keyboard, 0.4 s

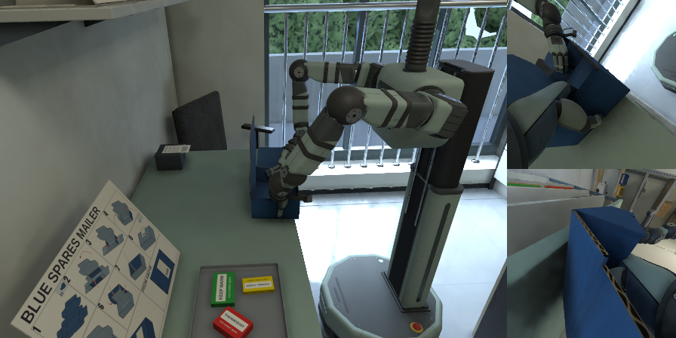R 49 655 1139, -82 57 -3, 3 0 -100, 0, tips 13 32 104, 18 42 106, 2 42 104, -10 41 102. L 75 667 907, -6 100 1, -3 1 -100, 12, tips 11 -28 103, 13 -52 104, 3 -53 105, -10 -53 101. Base. Camera 693, -1 48 88, 100 2 0

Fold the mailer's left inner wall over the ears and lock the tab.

R> l1 thumb -1 0 0 index 0 -1 -1 middle 0 -1 -1 L> a31 r9 w3 i7 e2 j22 x12 thumb 0 -1 -1 index 0 1 0
